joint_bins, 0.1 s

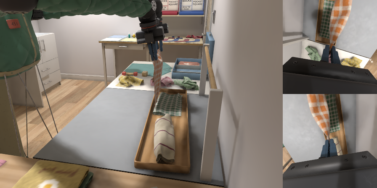R joints 99 38 -101 103 -92 74 -21, 817 -98 271, 18 9 -98, 98 -8 18, 3. L joints 92 39 -91 101 -94 78 -32, 831 101 267, 17 -13 -98, -98 7 -18, 8. Torso joints 719. Base. Camera 875 -1063 494, -11 92 -38, 99 12 -1

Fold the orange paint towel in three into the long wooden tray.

127 128 128 128 127 127 128 11 127 128 128 128 127 127 128 9 128 128 128 128
